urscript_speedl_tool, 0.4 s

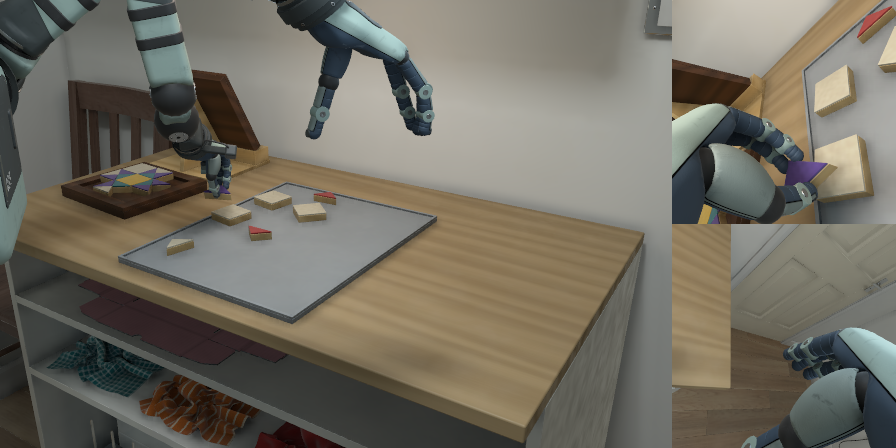R 28 162 637, 0 100 0, 96 0 29, 81, tips 13 -10 103, 18 89 104, 3 90 105, -11 90 102. L -211 420 1193, 4 98 17, -19 18 -97, 17, tips 13 -24 104, 20 -53 105, 5 -55 105, -8 -35 50. Base. Camera 499, 0 38 92, 100 0 0

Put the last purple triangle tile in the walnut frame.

speedl(in_tool([0.001, 0.000, 0.000, 0.00, 0.00, 0.00]), a=5) # right
rq_move(0) # right
set_thumb([0.000, 0.000, 0.000]) # right
set_index([0.000, 0.000, 0.000]) # right
set_middle([0.000, 0.000, 0.000]) # right
set_ring([0.000, 0.000, 0.000]) # right
speedl(in_tool([-0.251, -0.122, 0.024, 0.23, -0.24, -0.97]), a=5) # left
rq_move(247) # left
set_thumb([0.000, 0.000, 0.000]) # left
set_index([0.000, 0.000, 0.000]) # left
set_middle([0.000, 0.000, 0.000]) # left
set_ring([0.000, 0.000, 0.000]) # left
set_base([0.000, 0.000, 0.000])
